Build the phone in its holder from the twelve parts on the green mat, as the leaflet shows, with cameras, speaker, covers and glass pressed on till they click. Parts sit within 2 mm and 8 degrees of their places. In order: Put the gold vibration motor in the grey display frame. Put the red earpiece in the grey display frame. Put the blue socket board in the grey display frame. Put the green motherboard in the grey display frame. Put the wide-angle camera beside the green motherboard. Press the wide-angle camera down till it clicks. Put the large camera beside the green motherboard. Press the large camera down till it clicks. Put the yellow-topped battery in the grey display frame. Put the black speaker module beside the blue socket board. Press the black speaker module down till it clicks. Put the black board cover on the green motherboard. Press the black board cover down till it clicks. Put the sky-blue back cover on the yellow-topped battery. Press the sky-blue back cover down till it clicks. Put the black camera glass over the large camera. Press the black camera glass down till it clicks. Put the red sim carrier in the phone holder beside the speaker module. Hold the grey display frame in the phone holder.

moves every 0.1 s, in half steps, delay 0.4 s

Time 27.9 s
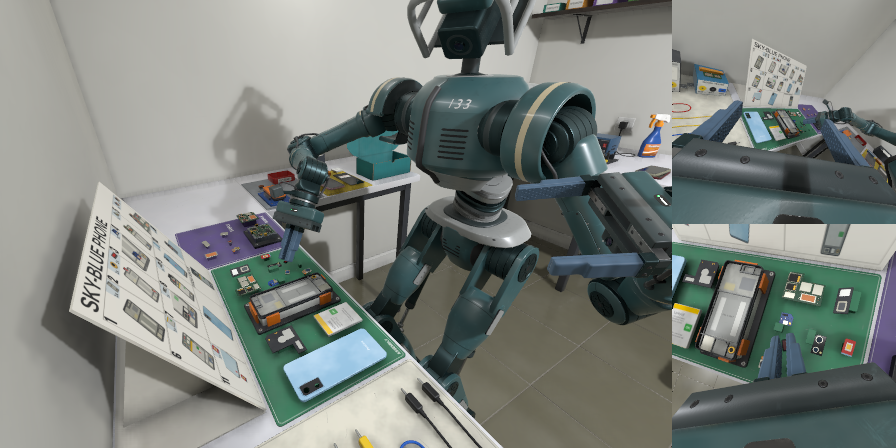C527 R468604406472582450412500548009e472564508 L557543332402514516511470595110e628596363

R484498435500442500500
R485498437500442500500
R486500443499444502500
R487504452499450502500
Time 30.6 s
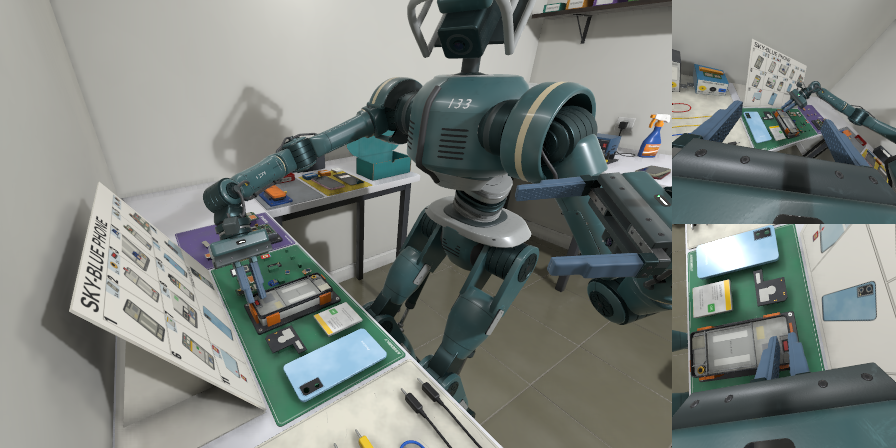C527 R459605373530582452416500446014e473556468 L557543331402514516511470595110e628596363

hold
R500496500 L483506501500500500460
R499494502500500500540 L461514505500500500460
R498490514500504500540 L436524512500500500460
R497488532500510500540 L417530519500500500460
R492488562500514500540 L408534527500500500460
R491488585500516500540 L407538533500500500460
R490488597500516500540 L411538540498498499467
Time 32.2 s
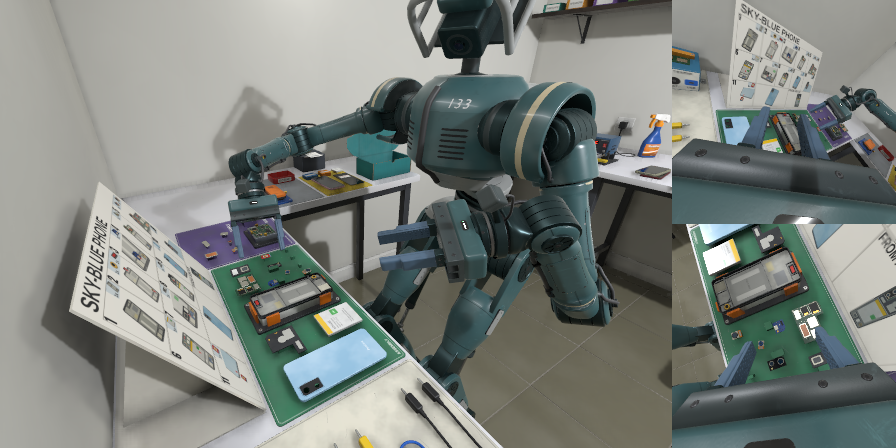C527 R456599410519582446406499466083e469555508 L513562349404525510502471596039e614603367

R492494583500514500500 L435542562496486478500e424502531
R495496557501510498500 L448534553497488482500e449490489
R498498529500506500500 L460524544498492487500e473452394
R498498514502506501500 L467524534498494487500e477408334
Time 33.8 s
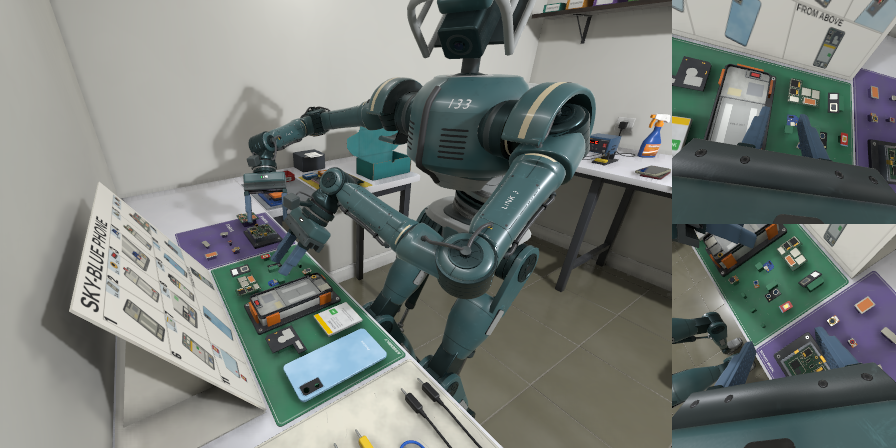C527 R453596444508583444401499485083e482546542 L465600395441576473452493587039e550572353

L498502501
L499500502502500501500
hold
hold
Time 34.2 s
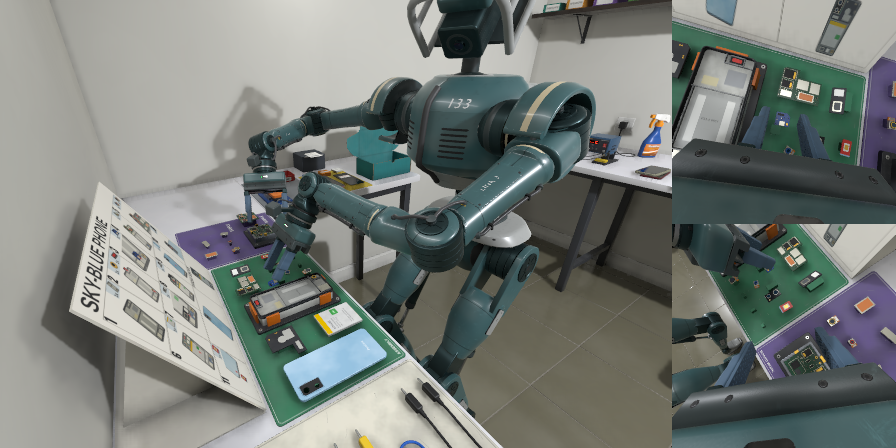C527 R453596444508582444401499485083e482546542 L461606398452582468446500584039e539565361

L498506499500500500497
L495512496502500501496e497492497
L495518496e495488494
L495518496502500501497e497492497
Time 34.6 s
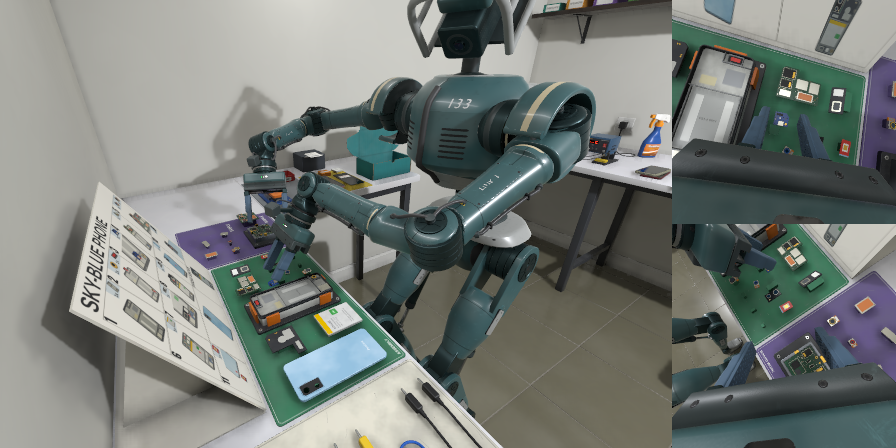C527 R453596444508582444401499485083e482546542 L460606399452582469446500584039e539564362

L499516498
L498510499500500500497
L500508500
hold
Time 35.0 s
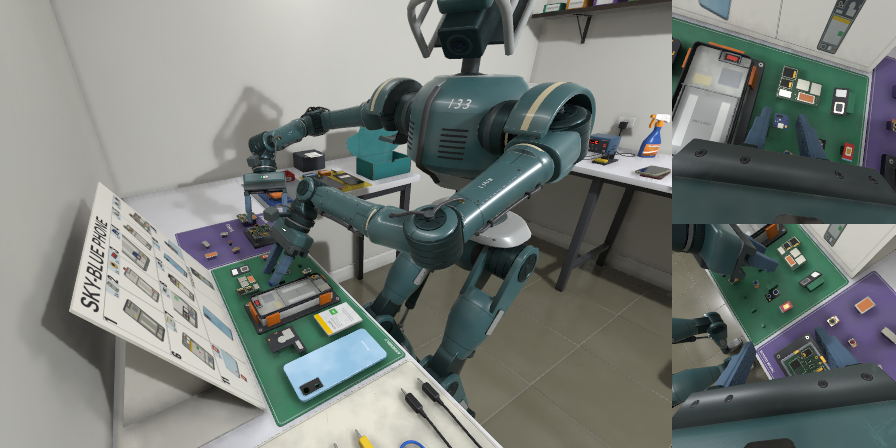C527 R453596444508582444401499485083e482546542 L460609398452582470446499584032e538563361

L500502500
L500502500500500500497
hold
L500502500501500498497
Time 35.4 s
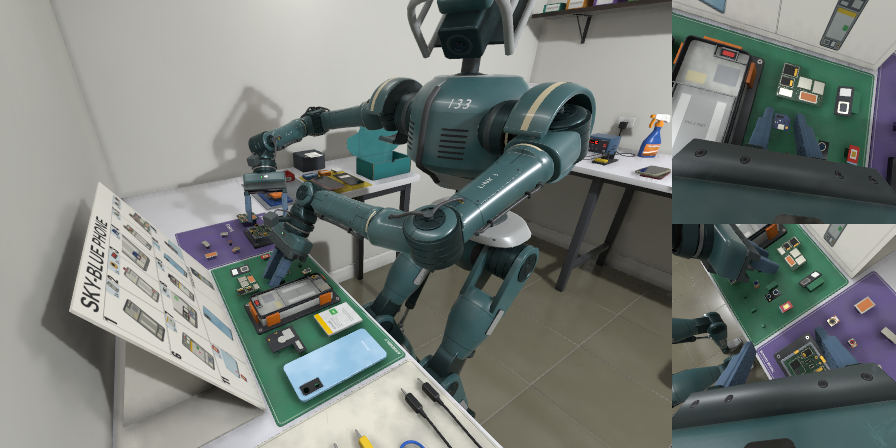C527 R453596444508582444401499485083e482546542 L459611398452582470446499584029e538563361

hold
L499500502500500500497
hold
hold
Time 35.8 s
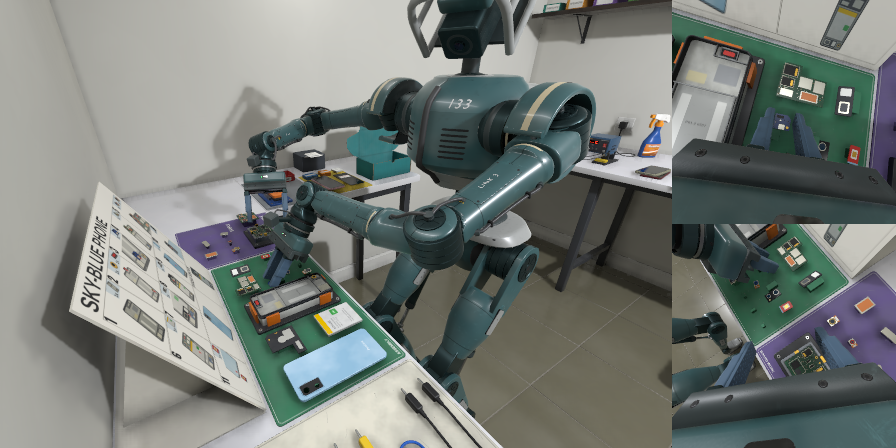C527 R453596444508582444401499485083e482546542 L459611398452582470445499584024e538563361

hold
L500488500
L502474499
L509464497500500500497
L523464492500502500500
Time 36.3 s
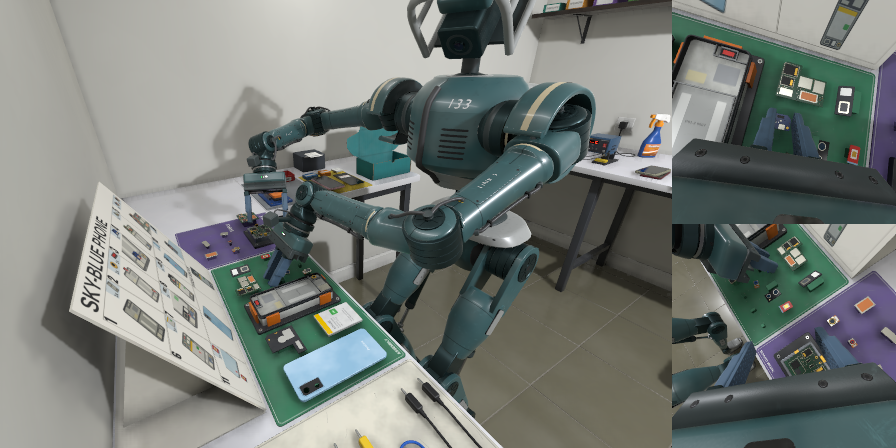C527 R453596444508582444401499485083e482546542 L459611398452582470445499584022e538563361

L551468484500502500497
L551478482
L526492491500500500497
hold
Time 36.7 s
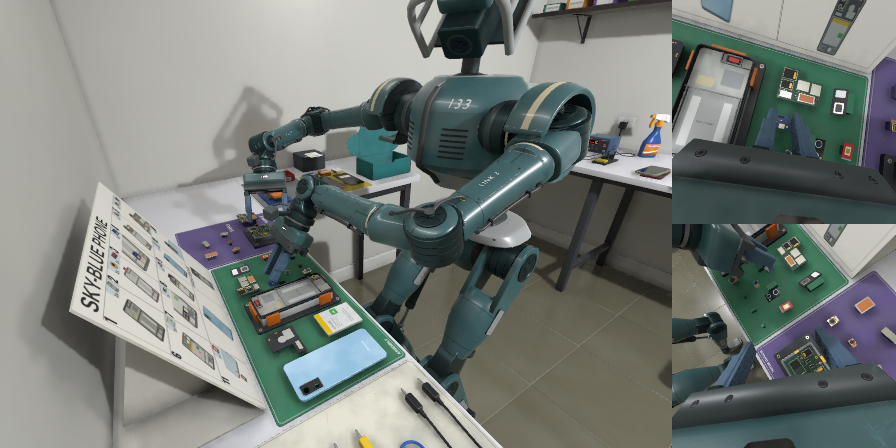C527 R453596444508582444401499485083e482546542 L460607398452582470446499584018e538562360

L499502502501500498497
L500500500
L500500500500500500497
hold
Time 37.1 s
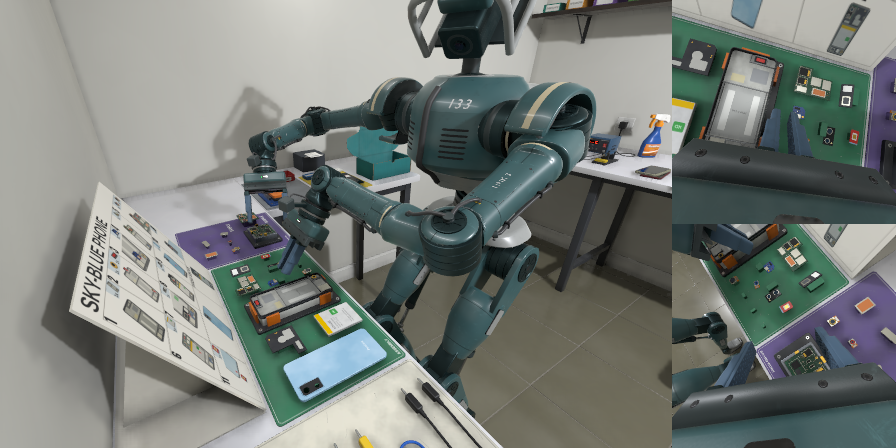C527 R453596444508582444401499485083e482546542 L469602395451582470446499584012e542561353

hold
hold
hold
hold
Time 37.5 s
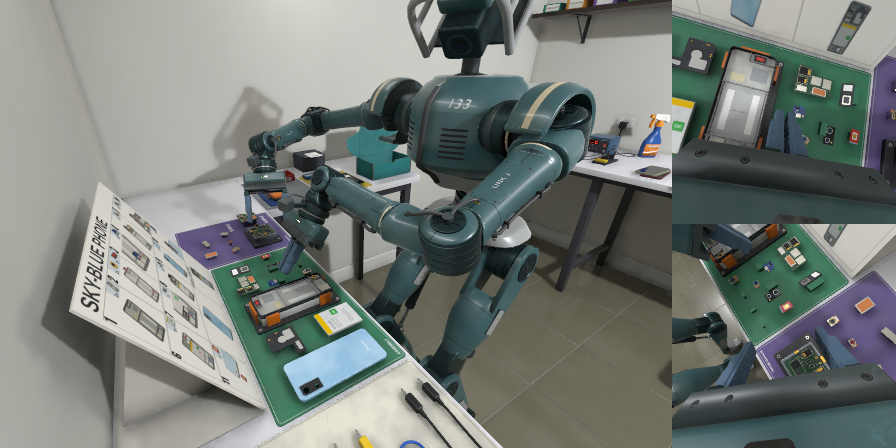C527 R453596444508582444401499485083e482546542 L469602395452582470446499584000e542561353

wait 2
L489508503500500500530
L477516508
L466522511500498500500
L461524513
L470520510
L484512506
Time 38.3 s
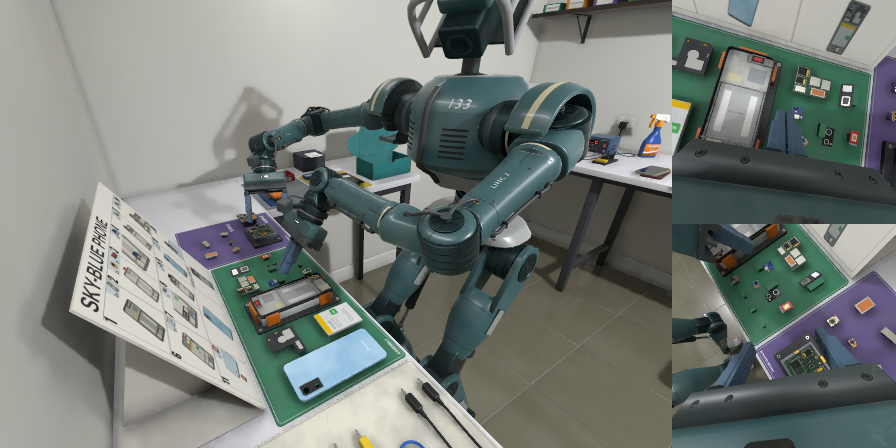C527 R453596444508582444401499485083e482546542 L467603396452582470446499584005e542561354

L493504502
L498502501
hold
L500500500
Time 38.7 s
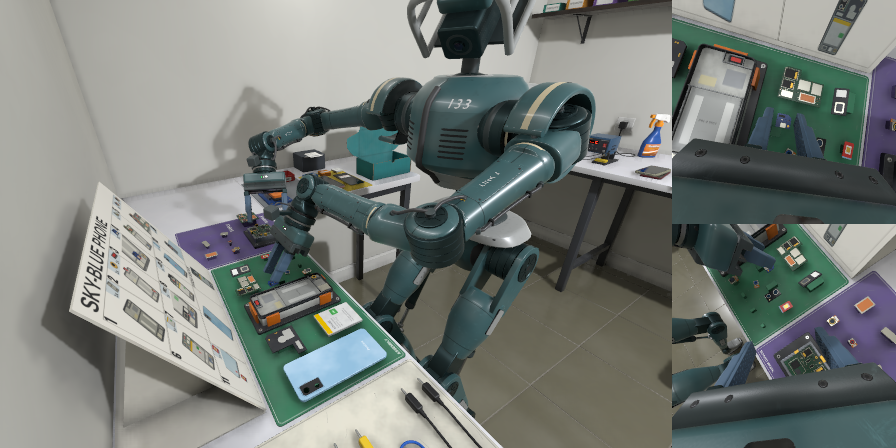C527 R453596444508582444401499485083e482546542 L460607398452583470446499584030e538562360

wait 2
L500506500
L500512500
L500514500
L500512500
L500510500
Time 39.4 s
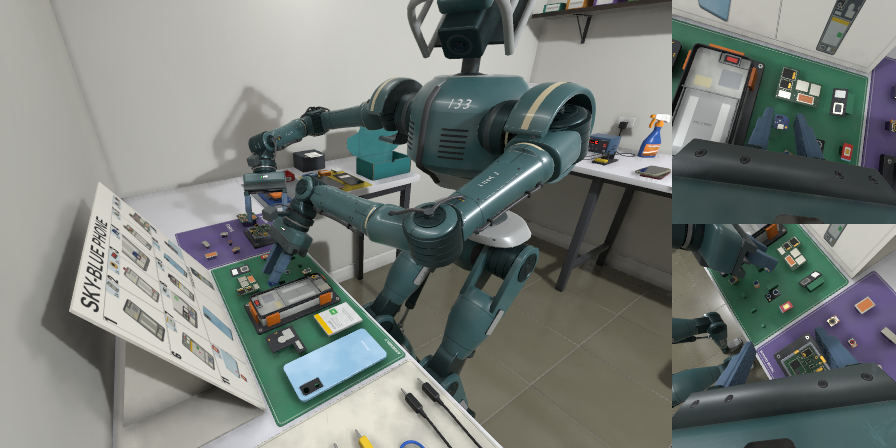C527 R453596444508582444401499485083e482546542 L459608398452582470446499584030e538562361

L500506500
hold
hold
L500500500500500500497
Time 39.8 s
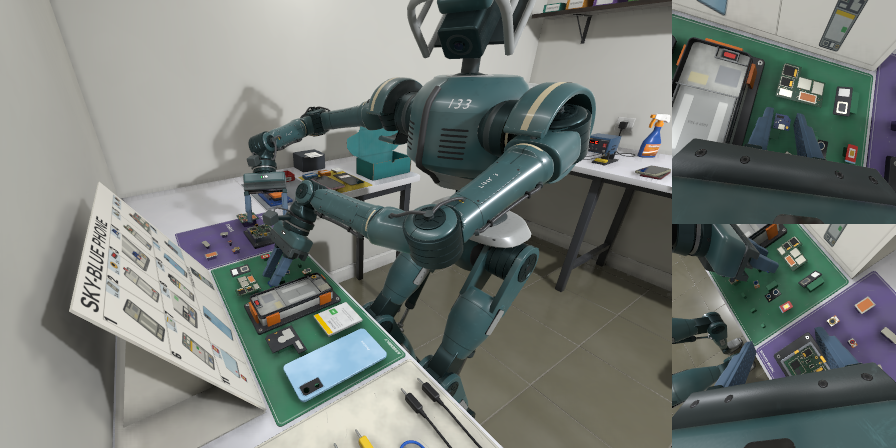C527 R453596444508582444401499485083e482546542 L459611398452583470446499584030e538563361

L500500500500500500496
hold
L500500500500500500497
hold
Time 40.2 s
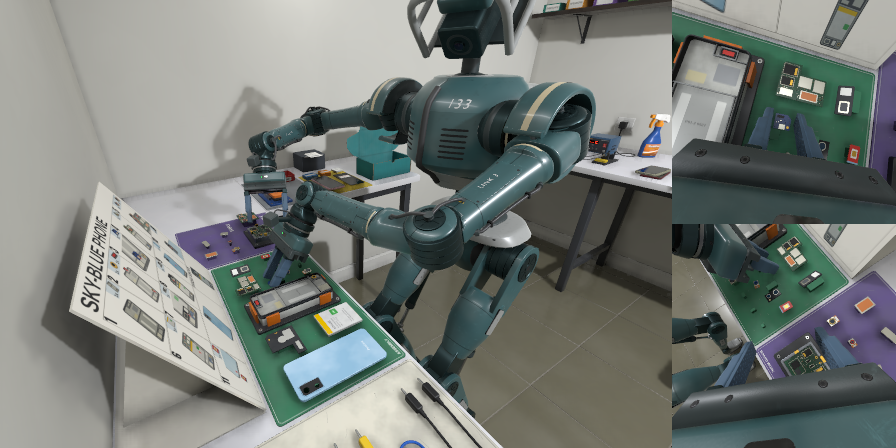C527 R453596444508582444401499485083e482546542 L459611398452582470446499584030e538564361

L500500500500500500497
hold
hold
hold
